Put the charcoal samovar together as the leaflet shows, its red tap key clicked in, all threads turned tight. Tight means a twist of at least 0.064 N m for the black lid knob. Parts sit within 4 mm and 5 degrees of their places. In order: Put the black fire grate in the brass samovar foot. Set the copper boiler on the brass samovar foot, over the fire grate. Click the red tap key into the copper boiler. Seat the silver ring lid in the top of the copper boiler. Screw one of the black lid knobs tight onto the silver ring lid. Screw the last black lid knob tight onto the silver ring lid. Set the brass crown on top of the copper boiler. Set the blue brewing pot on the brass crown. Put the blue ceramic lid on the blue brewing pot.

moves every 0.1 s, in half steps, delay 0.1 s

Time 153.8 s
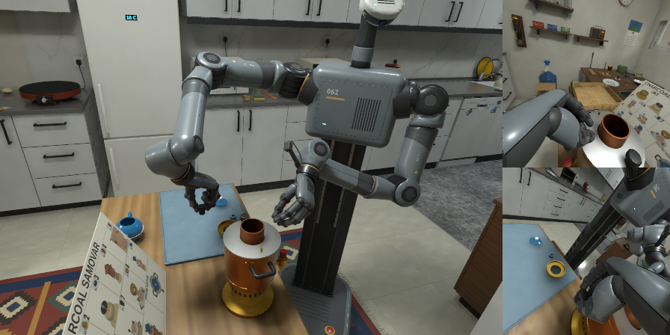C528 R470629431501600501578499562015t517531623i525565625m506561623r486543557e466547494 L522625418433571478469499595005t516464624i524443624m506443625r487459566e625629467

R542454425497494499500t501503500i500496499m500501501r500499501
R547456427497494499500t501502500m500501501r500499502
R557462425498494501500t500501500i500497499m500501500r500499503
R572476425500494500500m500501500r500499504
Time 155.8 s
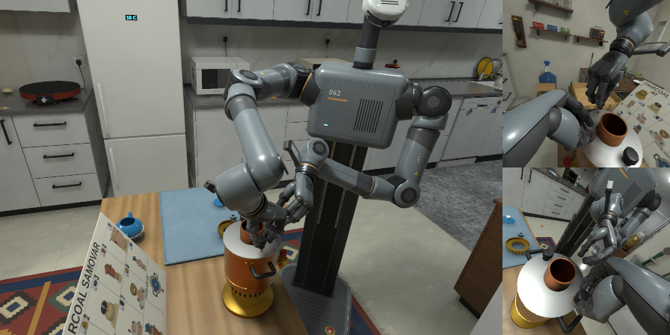C528 R512624395501600500572499570018t517529624i525565625m506563624r487541563e491552463 L521624419433571478469500595005t516464624i524443624m506443625r487459566e624628467

R498508516503500497500t501506499i500496499m500498500r500500499 L489512500e521494473
R496510517503500497500t501511498i499494499m500496499r500500498 L487516499e521494473
R497514514t501513497i499493498m500495498r500500497 L485518500500502500500e521494473
R498516510t501510497r500500497 L487518499502502499500e521492473
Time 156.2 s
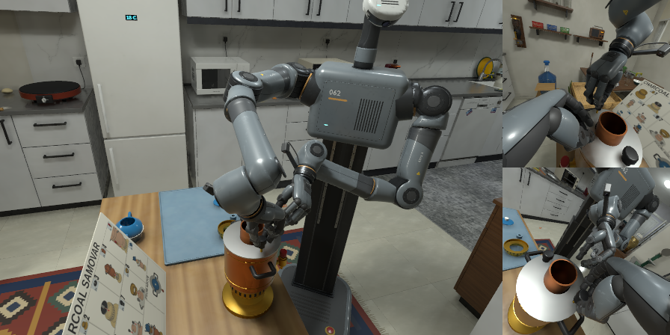C528 R512625396504600503572496570016t517531623i525565625m506562624r487541563e491553463 L519626418433571478469500595005t516464624i524443624m506443625r487459566e624627464

R500514509t501507498i499494498m500498499r500500497 L489514500e521492473
R500512509t501504499m500499500 L492510501e522492475
Rt501503499i500495499m500501500r500501498 L494506501499500498500
R499512507t501504499r500501500
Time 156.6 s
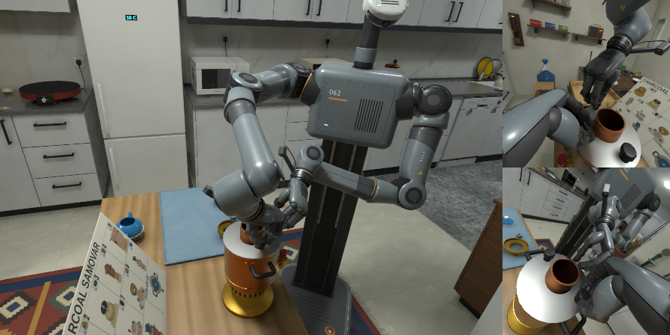C528 R512627397504600502572496570015t517531623i525565625m506561623r487541559e491554463 L517629418433571479470500595005t516464624i524443624m506443625r487459566e624625459

Rt501506499r500501500
Rt502508498i499493498m500498500
Rt502511498i499491498m500496500r500501499
Rr500501498 L498504501
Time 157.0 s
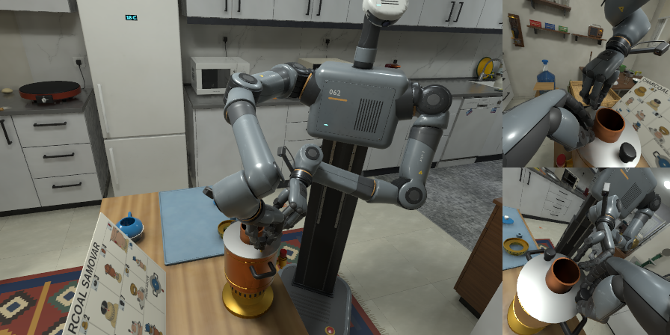C528 R512628397504600502572496570016t517531623i525566625m506562623r487542559e491554463 L517629418433571479470500595005t516464624i524443624m506443625r487459566e624625459

Rt502510498i499492498m500498499
Rt501507498i499493498m500499499
Rt501505499i499494499m500500499 L496506500
Rt501503499i500495499m500501500r500499501 L497506497
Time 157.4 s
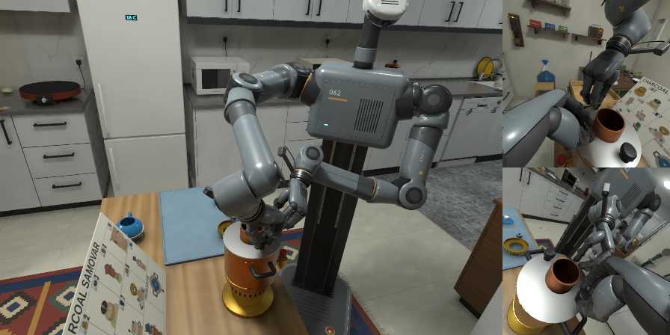C528 R512628397504600502572496570015t517531623i525565625m506561624r486543557e491554463 L517629418433571479470500595005t516464624i524443624m506443625r487459566e624625459

Rt501503500i500496499m500501501r500499502
Rt501502500r500499503
Rr500499504
L496504502
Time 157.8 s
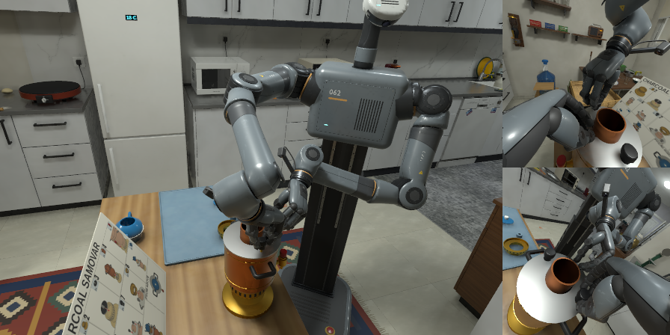C528 R512628397504600503572496570017t517530624i525566625m506562624r487542559e491554463 L517629417433571479470500595005t516464624i524443624m506443625r487459566e624625459

R499506507500498500500t500502500i500497500r500499503
R498504505502498499500
R499502503506500499500m500501500r500500502
R499500503509500500500t500502499
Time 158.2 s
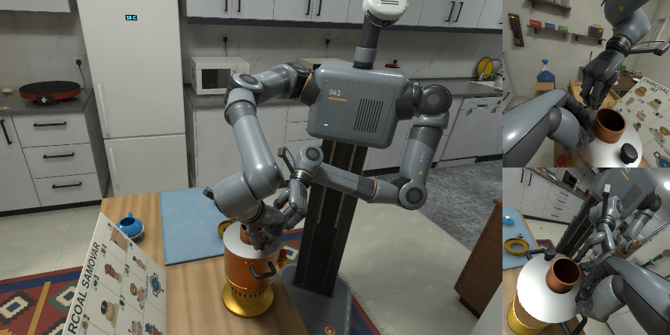C528 R512628397504600503571495570018t517530624i525566625m506562624r487541563e492555462 L517629418433571479470500595005t516464624i524443624m506443625r487459566e624625459

R501494506509500500500
R502494510507500501500r500500501
R502496514505500502500
hold
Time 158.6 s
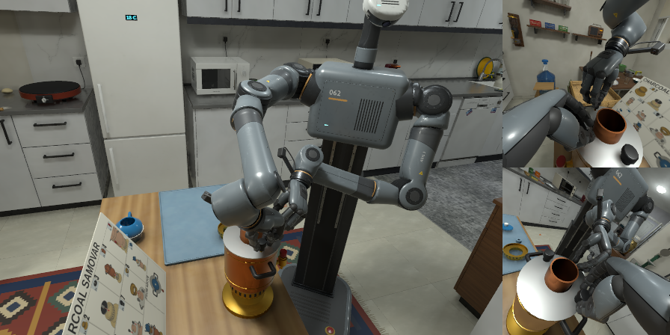C528 R512628395504599510571490570018t517529624i525565625m506563624r487541564e498558458 L517629417433571479470500595005t516464624i524443624m506443625r487459566e624625459

R500498515500500500500
hold
hold
hold
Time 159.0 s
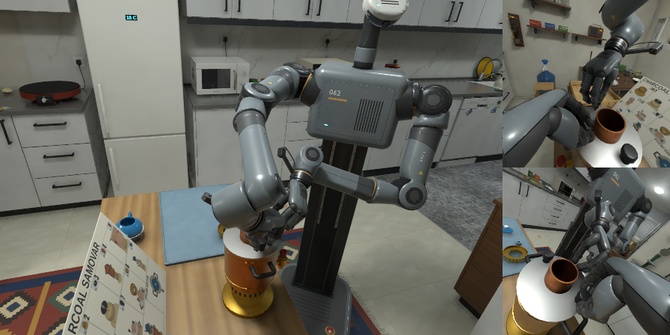C528 R511628396504599512571489569018t517529624i525565625m506563624r487541564e500559457 L517629417433571479470500595005t516464624i524443624m506443625r487459566e624625459

R500496515496500500500
R500498515493500499500
R499500518493500499500
R498504516
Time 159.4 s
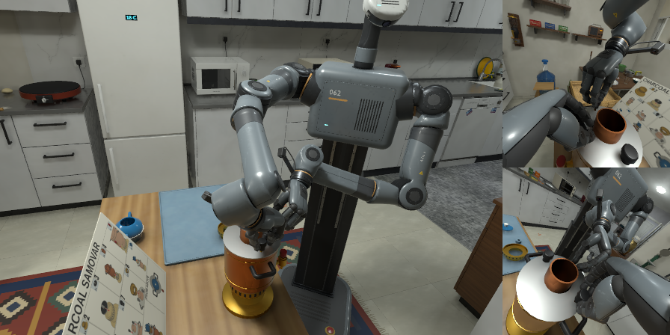C528 R512628396504599509571490570018t517529624i525565625m506563624r487541564e497557459 L517629417433571479470500595005t516464624i524443624m506443625r487459566e624625459

R499506513
R500508511498500501500
R502506510
R500504511
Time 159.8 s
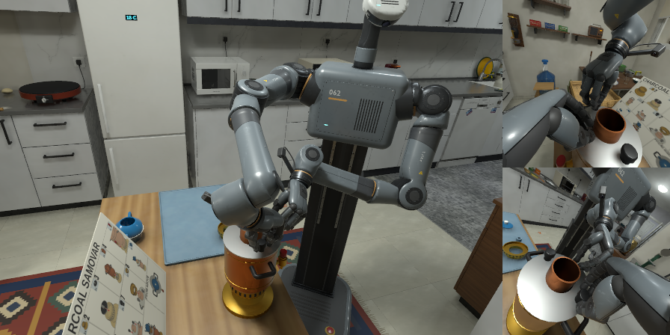C528 R511629396504600508571491570018t517529624i525565625m506563624r487541564e495557460 L517629417433571479470500595005t516464624i524443624m506443625r487459566e624625459

hold
hold
hold
hold
R498500512496516502500 L497508503
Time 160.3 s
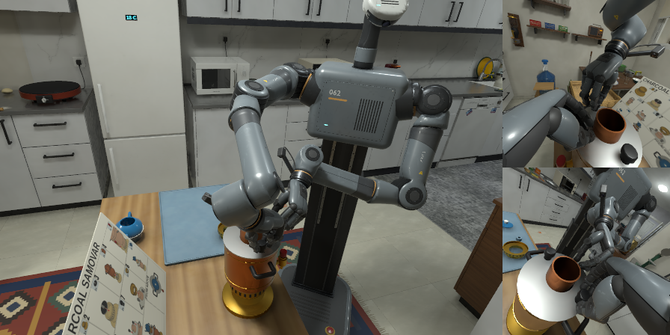C528 R512630396504600508571491570018t516529624i525565625m506563624r487541564e495558460 L517629417433571479470500595005t516464624i524443624m506443625r487459566e624625459

R498500512493532503500e498488501 L497514503e522502495
R498500512492538501500e492484506 L495520504e528502494
R498500512492538501500e492488506 L495524504500502500500
R500500509493538503500 L499528503
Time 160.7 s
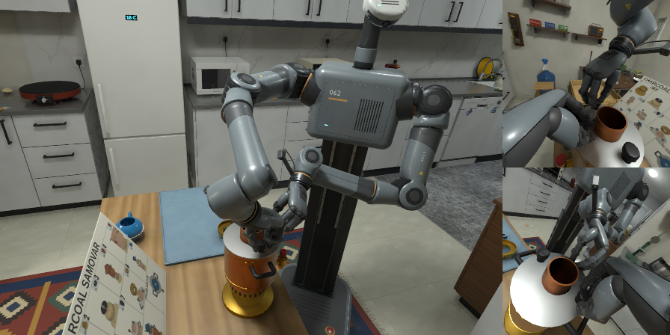C528 R512629397504600504583495555018t516529624i525565625m506563624r487541564e488553464 L517631417433571479470500595005t516464624i524443624m506443625r487459566e624625459

R500500509493536503500t501502500 L499534503
R498502505495522502500t500501500i500499500 L499540503m500497502
Rt500499500i500501500 L497542503
Ri500501500m500502500 L496542502m500495504
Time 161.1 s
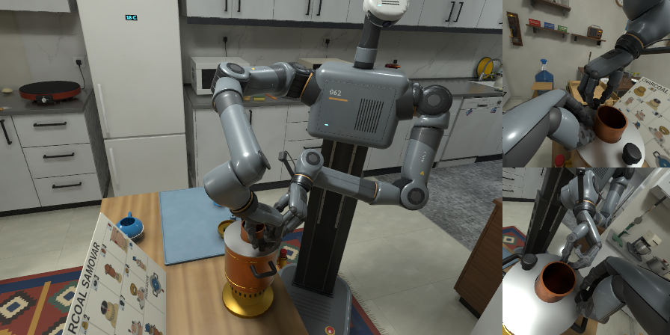C528 R512629398501600499594499534019t516529624i525565625m506563624r487541564e481549471 L517632417431570478471501596003t516464624i524443624m506446622r487459566e625626460

Rt500497500i500502500m500503500 Lm500494505
Rt500497500i500502500m500504500
Ri500502500 Lm500492506
R492504501 Lm500491507
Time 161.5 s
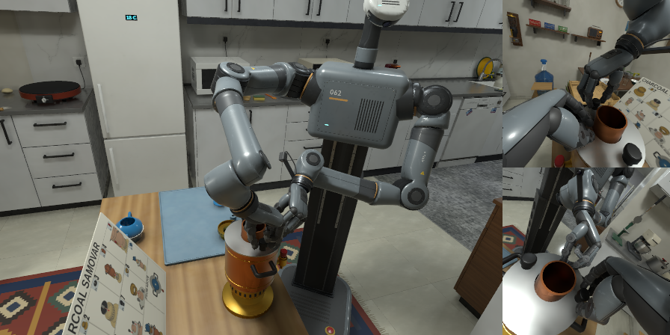C528 R512629398501600499594500534024t516526624i525568626m506566624r487541564e481549471 L517632417431569478471501596003t516464624i524443624m506447621r487459566e626626460

R477506503501500497500 Lm500489508
R464506503503500497500
R473506492 Lm500488508
R494506481502500499500i500497499 Lm500488507
